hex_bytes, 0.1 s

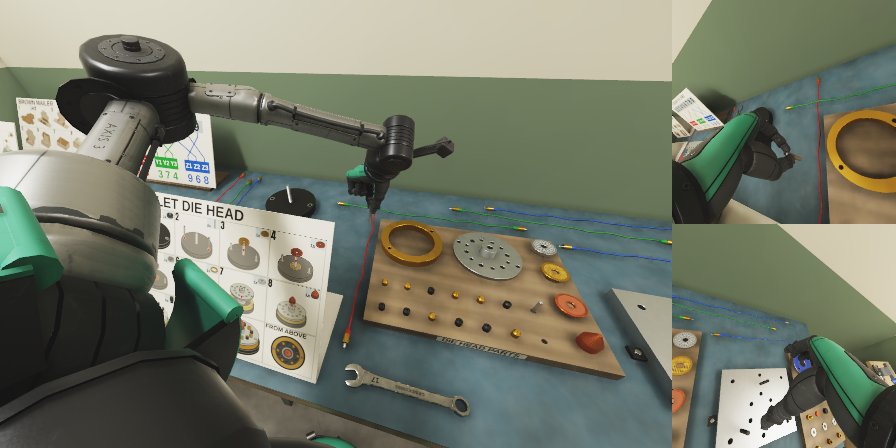R 631 218 235, 1 100 1, 74 -1 67, 96, tips 15 -12 123, 21 106 124, 4 106 125, -13 107 122, -28 104 102. L 72 349 467, -1 100 1, 26 1 -97, 0, tips 17 -38 124, 17 -57 125, 7 -45 63, -10 -43 56, -22 -42 51. Base. Head 38 39. Camera 518, -2 65 76, 100 3 0

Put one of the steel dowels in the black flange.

8008008008008008000008008008008008008008008008008008008008008008007727357F68007FF7C8FFF800800800800800800800800800800800800800800800800800800800800
